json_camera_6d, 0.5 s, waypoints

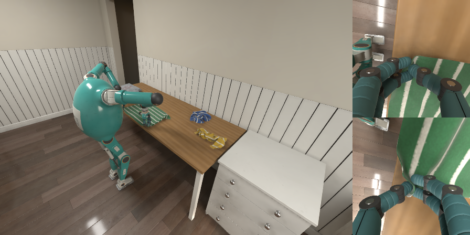R -284 72 1453, 3 81 58, 45 -53 72, 0, tips 0 -6 144, 12 7 146, -12 7 146. L -633 -127 1745, 3 81 58, 61 -48 63, 0, tips 0 4 143, 12 -8 146, -12 -3 144. Base. Camera 1666, 5 -85 -52
{"right": {"position": [-0.284, 0.072, 1.453], "rotation": [-0.890, -0.243, 0.385, 0.455, -0.529, 0.717], "gripper": 0.000, "thumb": [0.000, -0.006, 0.144], "index": [0.012, 0.007, 0.146], "middle": [-0.012, 0.007, 0.146]}, "left": {"position": [-0.633, -0.127, 1.745], "rotation": [-0.793, -0.335, 0.509, 0.608, -0.480, 0.632], "gripper": 0.000, "thumb": [0.000, 0.004, 0.143], "index": [0.012, -0.008, 0.146], "middle": [-0.012, -0.003, 0.144]}, "base": [0.000, 0.000, 0.000]}

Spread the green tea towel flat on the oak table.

{"right": {"position": [-0.286, 0.075, 1.447], "rotation": [-0.890, -0.243, 0.385, 0.454, -0.529, 0.717], "gripper": 0.020, "thumb": [0.000, -0.021, 0.145], "index": [0.012, 0.020, 0.146], "middle": [-0.012, 0.020, 0.146]}, "left": {"position": [-0.639, -0.128, 1.745], "rotation": [-0.793, -0.335, 0.509, 0.608, -0.480, 0.632], "gripper": 0.020, "thumb": [0.000, 0.021, 0.146], "index": [0.012, -0.020, 0.147], "middle": [-0.012, -0.019, 0.147]}, "base": [0.000, 0.000, 0.000]}
